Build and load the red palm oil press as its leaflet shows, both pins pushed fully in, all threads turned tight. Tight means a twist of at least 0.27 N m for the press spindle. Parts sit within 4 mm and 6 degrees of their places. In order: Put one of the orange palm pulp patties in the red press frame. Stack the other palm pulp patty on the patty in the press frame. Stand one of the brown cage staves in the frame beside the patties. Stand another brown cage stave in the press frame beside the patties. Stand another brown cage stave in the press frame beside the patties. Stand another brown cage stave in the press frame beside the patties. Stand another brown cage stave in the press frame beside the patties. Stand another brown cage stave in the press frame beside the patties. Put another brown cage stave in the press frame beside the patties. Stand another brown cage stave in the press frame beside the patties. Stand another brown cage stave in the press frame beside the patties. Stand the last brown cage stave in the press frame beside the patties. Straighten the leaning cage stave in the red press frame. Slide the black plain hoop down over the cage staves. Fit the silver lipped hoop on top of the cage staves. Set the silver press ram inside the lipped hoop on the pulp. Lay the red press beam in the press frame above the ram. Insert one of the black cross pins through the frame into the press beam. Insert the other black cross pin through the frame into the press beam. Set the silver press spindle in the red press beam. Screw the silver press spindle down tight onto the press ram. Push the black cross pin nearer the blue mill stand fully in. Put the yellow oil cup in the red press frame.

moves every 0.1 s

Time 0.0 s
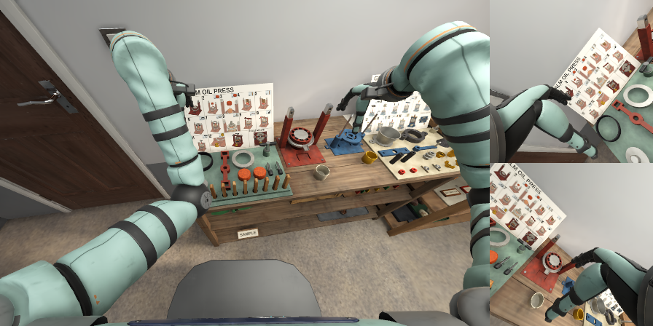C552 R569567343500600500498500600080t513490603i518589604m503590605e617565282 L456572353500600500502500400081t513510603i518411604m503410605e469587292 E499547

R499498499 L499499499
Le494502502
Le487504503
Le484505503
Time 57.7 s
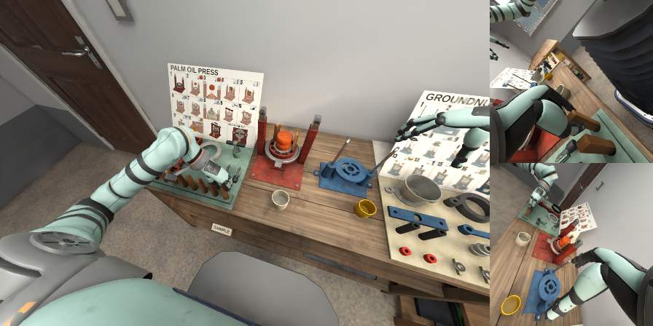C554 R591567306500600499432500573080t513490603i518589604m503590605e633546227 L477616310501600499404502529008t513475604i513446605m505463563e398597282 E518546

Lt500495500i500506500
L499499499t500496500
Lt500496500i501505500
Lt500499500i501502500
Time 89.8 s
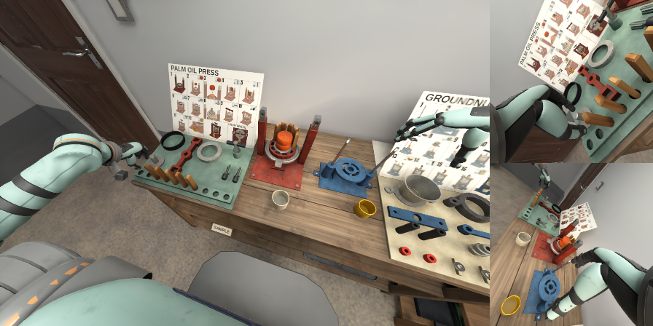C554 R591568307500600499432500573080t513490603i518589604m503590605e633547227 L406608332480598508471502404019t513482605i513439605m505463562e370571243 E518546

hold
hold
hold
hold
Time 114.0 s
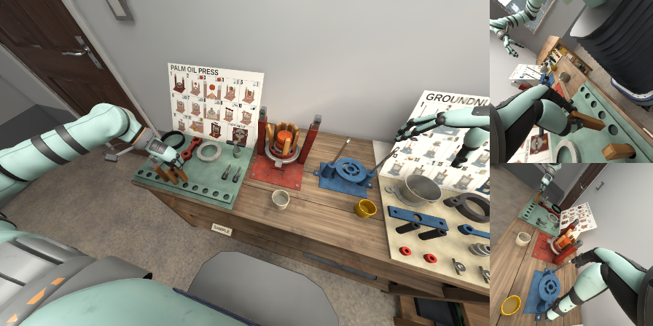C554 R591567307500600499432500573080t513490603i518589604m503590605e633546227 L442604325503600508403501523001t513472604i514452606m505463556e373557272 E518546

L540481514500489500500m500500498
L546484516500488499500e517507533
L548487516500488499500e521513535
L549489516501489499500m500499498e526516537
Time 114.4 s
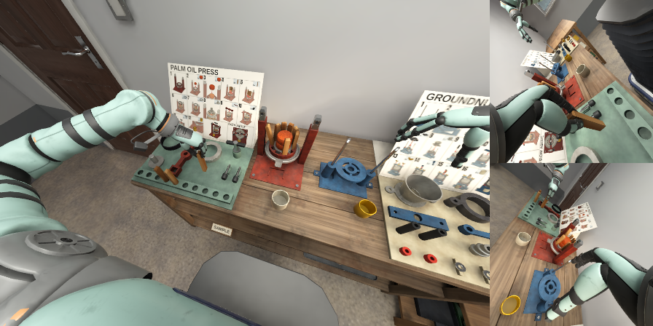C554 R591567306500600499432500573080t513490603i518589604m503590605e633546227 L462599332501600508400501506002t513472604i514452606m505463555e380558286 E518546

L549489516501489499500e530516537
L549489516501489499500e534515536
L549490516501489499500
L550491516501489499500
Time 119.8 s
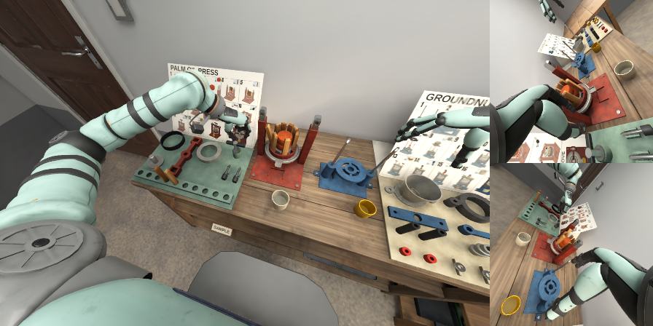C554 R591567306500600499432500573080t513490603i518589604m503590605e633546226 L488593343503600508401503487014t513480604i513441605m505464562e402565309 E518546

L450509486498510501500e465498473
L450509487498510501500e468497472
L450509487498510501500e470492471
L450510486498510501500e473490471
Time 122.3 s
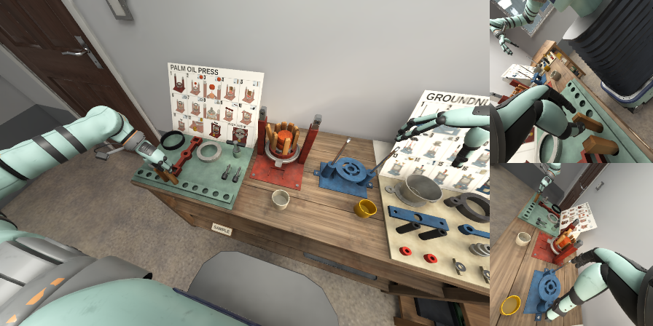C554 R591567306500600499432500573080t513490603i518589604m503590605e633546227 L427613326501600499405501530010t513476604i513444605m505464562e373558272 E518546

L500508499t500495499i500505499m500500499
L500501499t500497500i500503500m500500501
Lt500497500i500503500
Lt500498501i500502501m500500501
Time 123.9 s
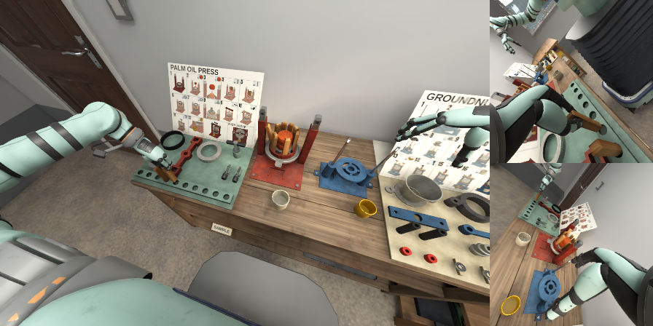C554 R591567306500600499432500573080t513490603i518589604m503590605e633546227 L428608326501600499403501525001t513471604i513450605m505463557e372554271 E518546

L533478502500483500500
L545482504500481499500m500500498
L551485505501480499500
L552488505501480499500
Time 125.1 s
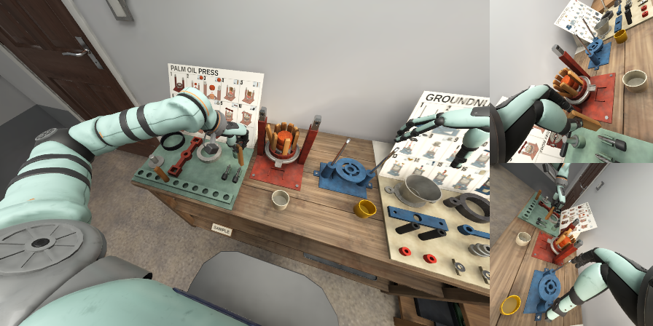C554 R591568306500600499432500573080t513490603i518589604m503590605e633546227 L494595334500600500418500442001t513470604i513450605m506463553e402563309 E518546

L554494509502481500500
L551495512501481500500
L543499516501483499500
L534503521502487500500
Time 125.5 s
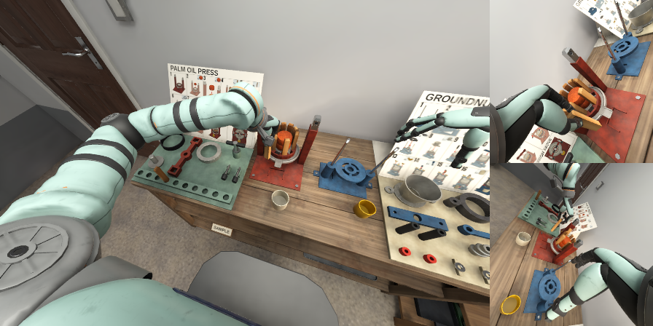C554 R591568306500600499432500573080t513490603i518589604m503590605e632546226 L516594340500600500438500422001t513470604i513450605m506463553e427564320 E518546

L526505523502493500500
L518505521
L508504512
L502501504
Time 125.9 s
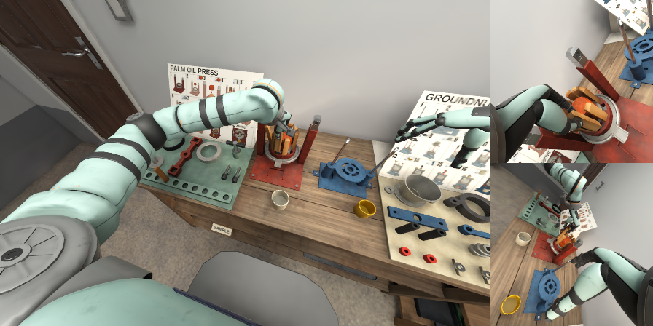C554 R590568306500600499432500573080t513490603i518589604m503590605e632546226 L524596348500600501443501418001t513470604i513450605m506463553e437565322 E518546

hold
L499498499
hold
hold
Lt502492497m500499499
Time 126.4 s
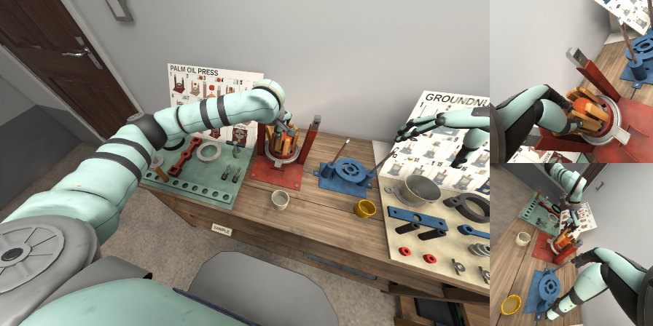C554 R591568306500600499432500573080t513490603i518589604m503590605e633546226 L524596349500600502443502418001t513470604i513450605m506463553e437565322 E518546

hold
L498498499
hold
hold
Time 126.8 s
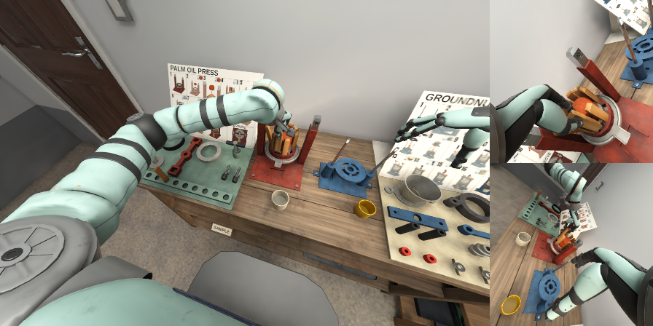C554 R591568306500600499432500573080t513490603i518589604m503590605e633546226 L524596349500600502443502418001t514470604i513450605m506462552e437565322 E518546

hold
L500501500499500500500
L501503501499501501500
L500505501
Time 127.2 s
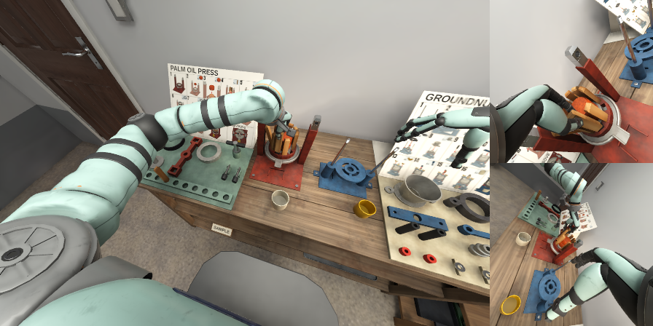C554 R591568306500600499432500573080t513490603i518589604m503590605e633546226 L525597349500600501442500419001t514470604i513450605m506462552e438566322 E518546

L499507500
L499511499
L499512499
L499507499
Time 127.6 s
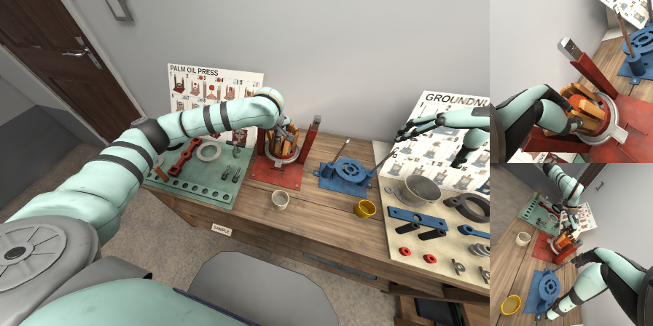C554 R591568306500600499432500573080t513490603i518589604m503590605e633546226 L525602349499600501442500419001t514470604i513450605m506462552e437568321 E518546

hold
hold
hold
Lt500496499i501504499
Lt501500500i500501500
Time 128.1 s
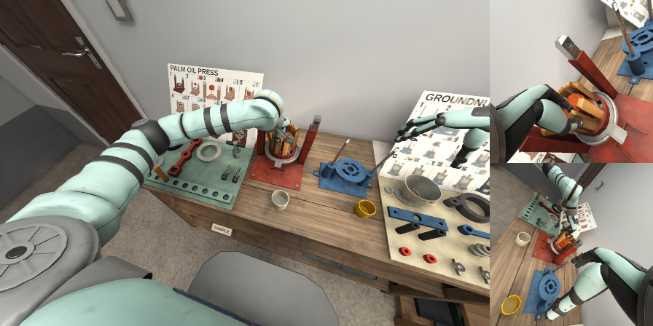C554 R591568306500600499432500573080t513490603i518589604m503590605e633546226 L525603349499600501442500419002t514470604i513450605m506462552e437569321 E518546

Lt500501500i500499500
Lt500502500i500498500
Lt500502500i500498500
Lt500503500i500497500
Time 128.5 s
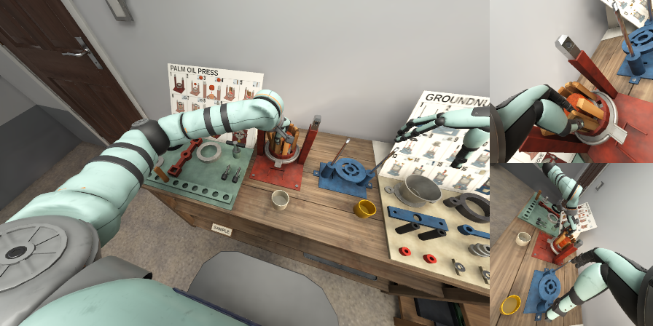C554 R591568306500600499432500573080t513490603i518589604m503590605e633546226 L525603349499600501442500419005t514472604i513448605m506462552e437569321 E518546

Lt500504500i500497500m500500501
Lt499504500m500500502
Lm500501507
Li499499500m500501507
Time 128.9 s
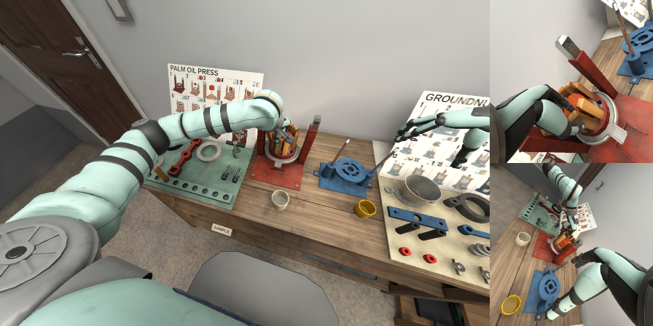C554 R591568306500600499432500573080t513490603i518589604m503590605e633546226 L525603349499600501442500419010t513476604i513445605m506462555e437569321 E518546

L499492499m500501506
L499479499m500500504
L496472498500502500500t500503500i500498500
L491474497500506500500
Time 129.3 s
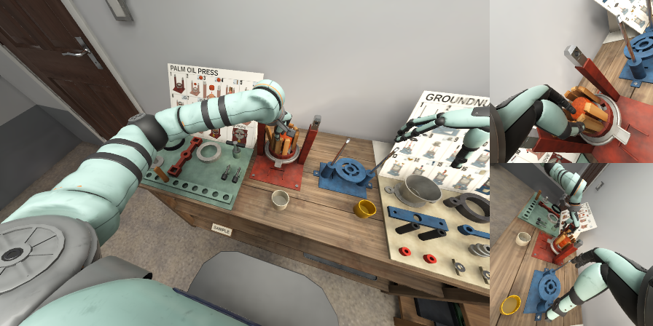C554 R591568306500600499432500573080t513490603i518589604m503590605e632546226 L524596349499600501441500419011t513477604i512444605m506463561e437565322 E518546

L480480496500510500500i500498500
L466488494500514500500e464501494
L455496492499517500500
L450501491499517500500
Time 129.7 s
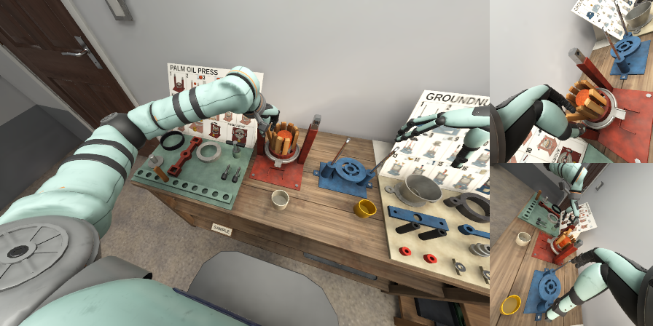C554 R590567306499600499432500573080t513490603i518589604m503590605e632546226 L511590346500600501426501433014t513480604i513442605m506463562e422563319 E518546

L448504491499517500500
L447506491499516500500
L448507491499516500500
L448508491499516500500
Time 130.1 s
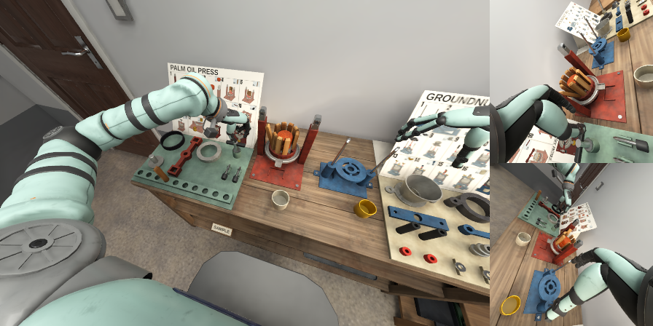C554 R591567306500600500432500573080t513490603i518589604m503590605e633546226 L488593342500600501411501454015t513480604i513442605m506463562e399562307 E518546

L449508491499516500500e461494467
L449508491499516500500e466493467
L448509491500515500500e471490468
L448509490500515501500e475488469
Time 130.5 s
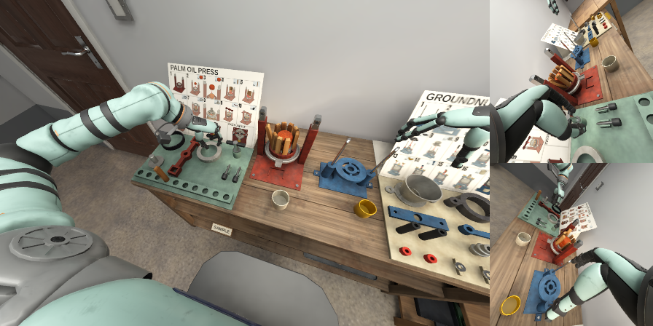C554 R591567306500600499432500573080t513490603i518589604m503590605e633546226 L466597338501600501403502476015t513480604i513442605m506463562e383558292 E518546

L449508490499516501500
L449509491499516501500
L448510491499516501500
L448509490499516500500
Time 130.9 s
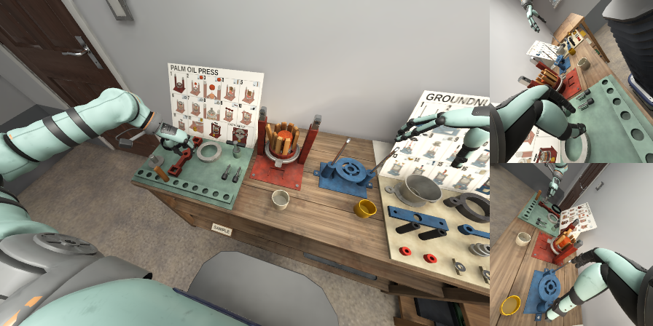C554 R591567306500600499432500573080t513490603i518589604m503590605e633546227 L444601334501600501400501500015t513480604i513442605m506463562e376553279 E518546

L449510490499516500500
L449511490499515501500
L454511491500514501500
L464509492500511501500
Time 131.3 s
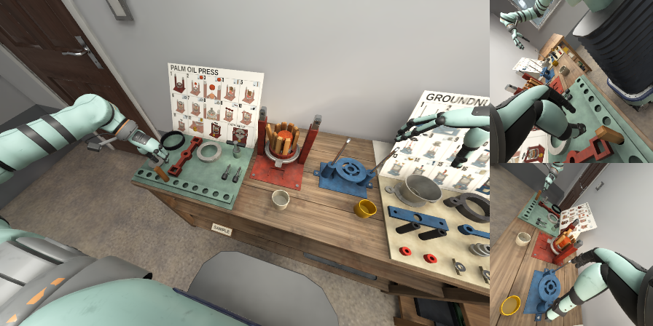C554 R591567306500600499432500573080t513490603i518589604m503590605e633546227 L423606330502600500403502523015t513480604i513442605m506463562e372552272 E518546

L477506494499507501500
L489503496
hold
hold
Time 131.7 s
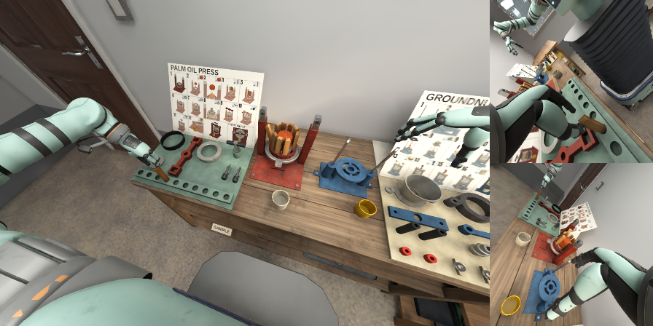C554 R591567307500600499432500573080t513490603i518589604m503590605e633546227 L416608329502600499404502529015t513480604i513442605m506463562e372552271 E518546

L500498499
hold
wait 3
L501499498
hold
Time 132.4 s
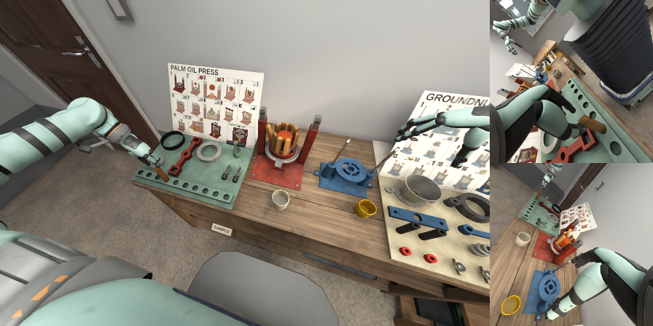C554 R591567306500600499432500573080t513490603i518589604m503590605e633546227 L417608329502600499404502529015t513480604i513442605m506463562e372552271 E518546

L501498499
hold
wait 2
L500507498t500497500i500502500
L500515498500501500500t500493499i501506499m500500499
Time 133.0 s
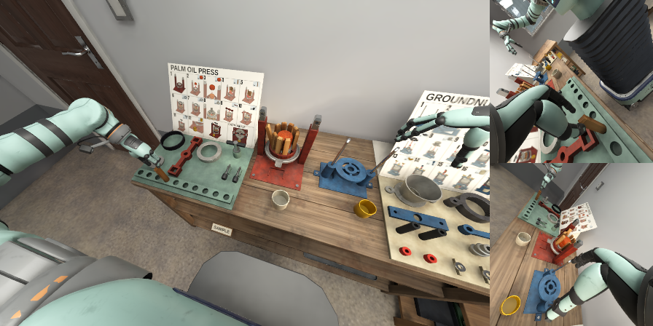C554 R591567307500600499432500573080t513490603i518589604m503590605e633546227 L417610329502600499404502529014t513479604i513442605m506463562e372553271 E518546

L500516499t500498500i500502500m499500501
L500514499
L500508498
Li500499500
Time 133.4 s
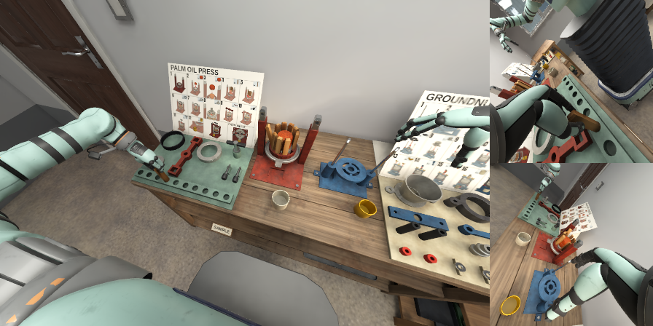C554 R591567306500600499432500573080t513490603i518589604m503590605e633546227 L417616329502600499405502530010t513477604i513444605m505463562e373558271 E518546

hold
Lt500498500i500503500
Lt500495500i500504500
Li500504500
Lt500496500i500505500
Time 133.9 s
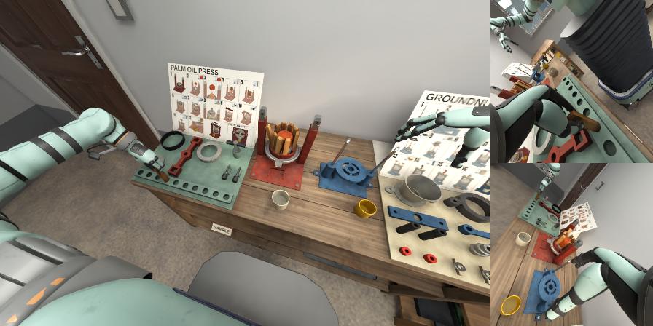C554 R591567306500600499432500573080t513490603i518589604m503590605e633546227 L417616329502600499405502530006t513474604i513447605m505463563e373558271 E518546

Lt500496500i500505500
Lt500496500
Lt500499500i500501500
Lt500495498i501505498m500500499
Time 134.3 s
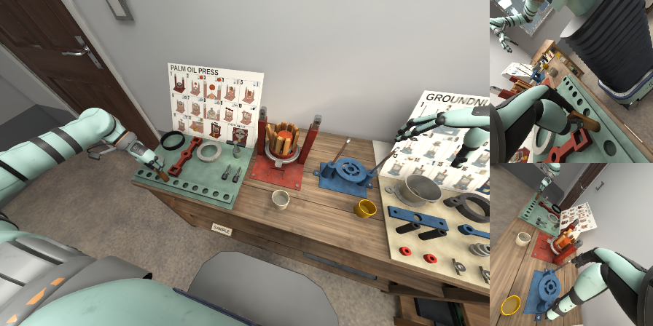C554 R591567306500600499432500573080t513490603i518589604m503590605e633546227 L417616329502600499405502530003t513472605i513450606m505463563e373558272 E518546

L500499499t501492497i502509497m500500497
Lt501491497i502509497
L500497499t501490497i502509497
L501487499i501509497m500500497
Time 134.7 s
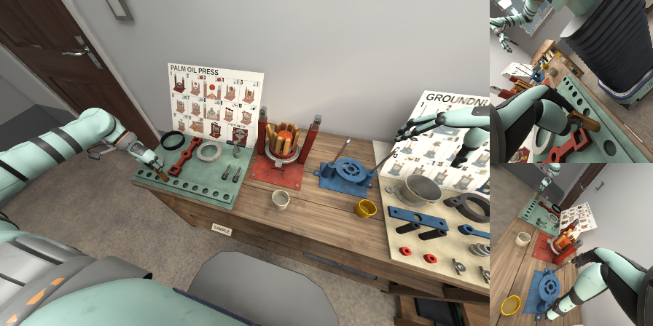C554 R591567306500600499432500573080t513490603i518589604m503590605e633546227 L417616329502600499405502530001t513471604i514451605m505463560e373558271 E518546

L502477499t501491497
L508475498500502501500
L517476499500505500500m501500497
L530479500500506500500
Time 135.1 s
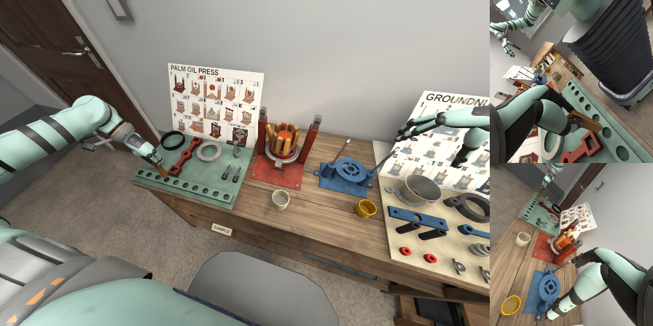C554 R591567307500600499432500573080t513490603i518589604m503590605e633546227 L421606329501600499406501533001t513471604i514451605m505463557e373552273 E518546

L542483501500507500500
L549487501500507499500m500500498
L551490501500506499500
L552492501500506499500
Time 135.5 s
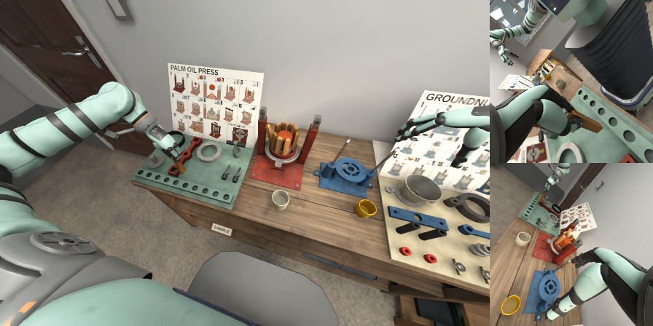C554 R591567306500600499432500573080t513490603i518589604m503590605e633546227 L441601330500600499410501543001t513471604i514451605m506463555e378556284 E518546

L552493501501507499500m500499498
L552493501501507499500
L552494501500506499500
L553494501500506499500
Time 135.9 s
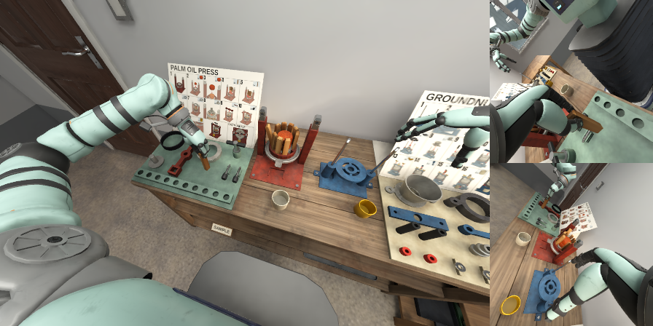C554 R591567306500600499432500573080t513490603i518589604m503590605e633546227 L461598331500600499414501551002t513471604i514451605m506462553e391563299 E518546

L553494501501506499500
L552494501501506499500
L552495501500506499500
L552495501500506499500
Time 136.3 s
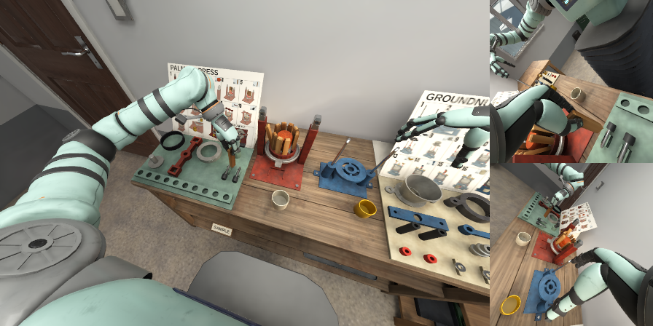C554 R591567306500600499432500573080t513490603i518589604m503590605e633546226 L487596332500600499420501560002t513471604i514451605m506462553e409567312 E518546

L552494501501506499500
L552494500501506500500
L552495500500506500500
L552495501500507499500
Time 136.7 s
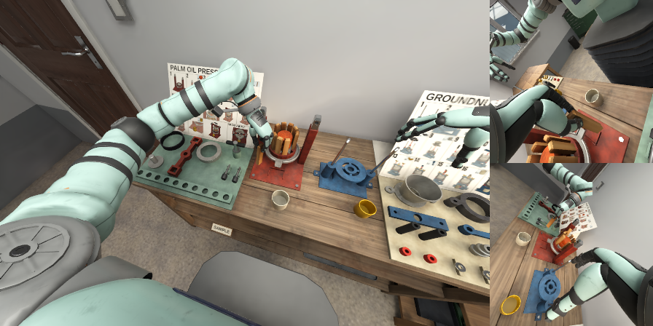C554 R591567306500600499432500573080t513490603i518589604m503590605e633546226 L510594333500600498426501567002t513471604i514451605m506462553e432566321 E518546

L551495502501507499500
L551495502501506499500
L550496503501506499500
L544497507501507499500
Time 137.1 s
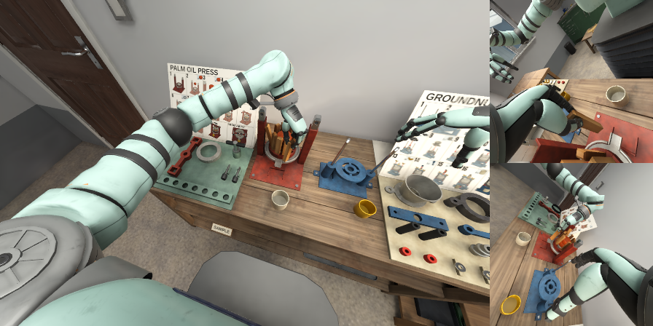C554 R590567306500600499432500573080t513490603i518589604m503590605e632546226 L533593335500600498434501575002t513471604i514451605m506462553e457562322 E518546

L533499511501507499500
L515502514501505499500
L498505517501503499500
L488506520
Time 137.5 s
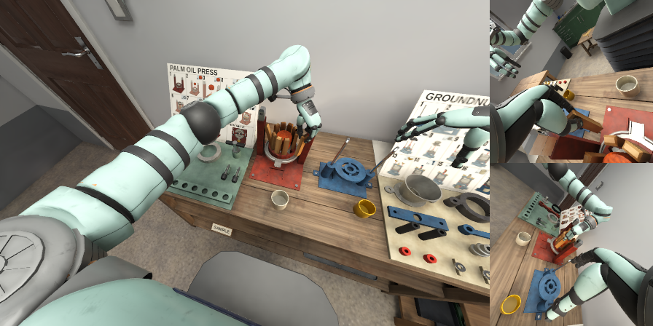C554 R590567306500600499432500573080t513490603i518589604m503590605e632546226 L541594342500600498440502580002t513471604i514451605m506462553e472557319 E518546

L485505520
L490502511
L496500502
hold
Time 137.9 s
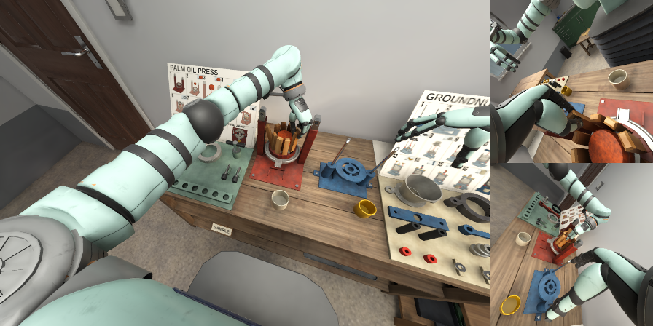C554 R590567306500600499432500573080t513490603i518589604m503590605e632546226 L537596348501600498440502580002t513471604i514451605m506462553e474555318 E518546

hold
hold
hold
hold
L497498498
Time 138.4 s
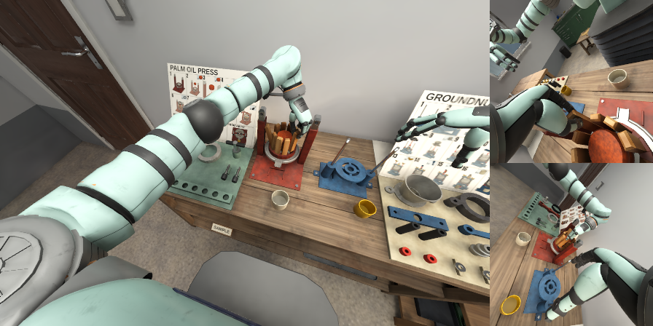C554 R590567306500600499432500573080t513490603i518589604m503590605e632546226 L537596348500600498440501580002t513471604i514451605m506462553e474556318 E518546

hold
hold
hold
L496500501499499498500
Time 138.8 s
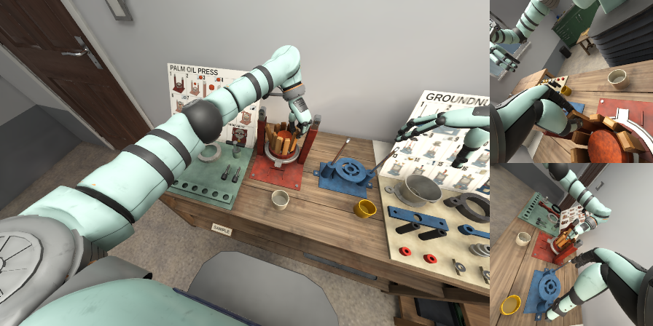C554 R590567306500600499432500573080t513490603i518589604m503590605e632546226 L537596348501600498440502580002t513471604i514451605m506462553e473556319 E518546

L495501503498498496500t502491498
L496504501
L497508499499499499500
L498512499
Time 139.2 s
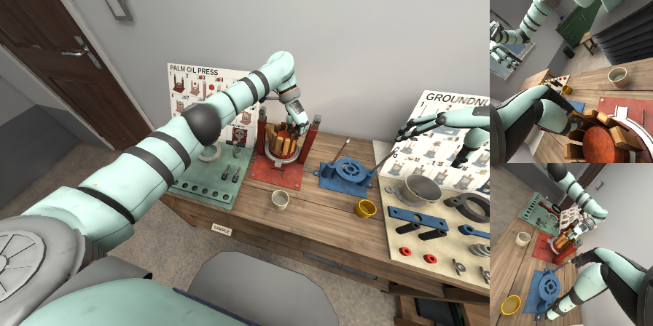C554 R590567306500600499432500573080t513490603i518589604m503590605e632546226 L536600349504600496439506579002t514471605i514451605m506462553e472558319 E518546

L499513498
L499508498
hold
hold
hold
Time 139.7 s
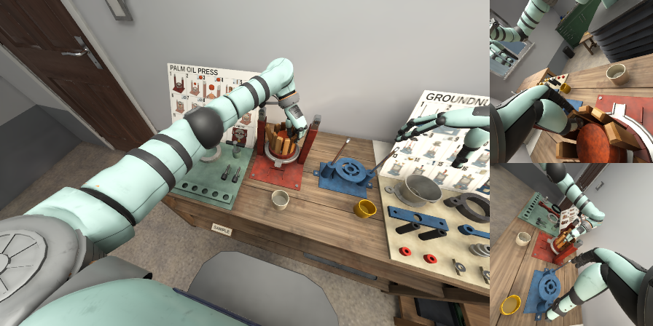C554 R590567306500600499432500573080t513490603i518589604m503590605e632546226 L536603349504600496439506579002t514471605i514451605m506462553e473560318 E518546

Lt501496499i501505499
Lt500501500i500501500
Li500499500
Lt500502500i500498500
Lt500502500
Lt500503500i499497500
Lt500505500i500496500m500502503
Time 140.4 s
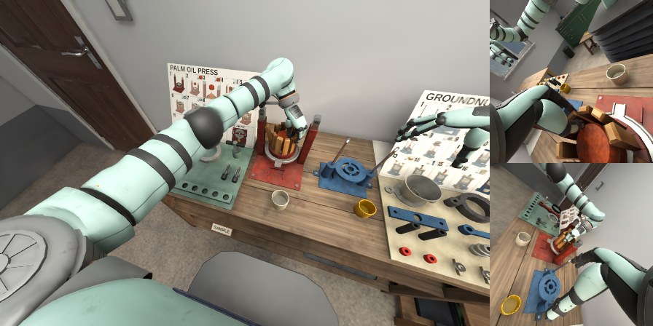C554 R590567306500600499432500573080t513490603i518589604m503590605e632546226 L536603349504600496439506579007t514474605i513447606m506462553e473559318 E518546

Lt499504500i499496500m500501503
Lm500500505
Lm500500503
Lm500502504
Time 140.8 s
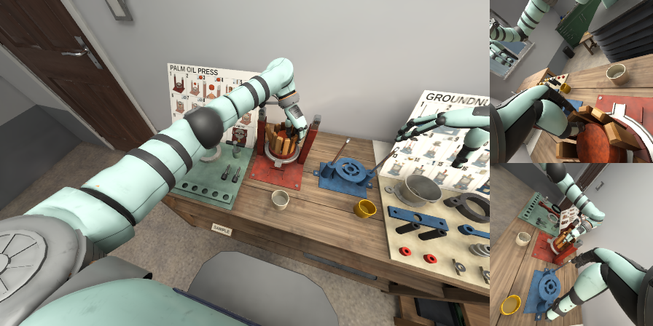C554 R590567306500600499432500573080t513490603i518589604m503590605e632546226 L536603349504600496439506579012t513478605i513444606m506463557e473559318 E518546

Lm500502504
L498491498
L497477499
L496473500502494500500t500504500i500496500m499499501
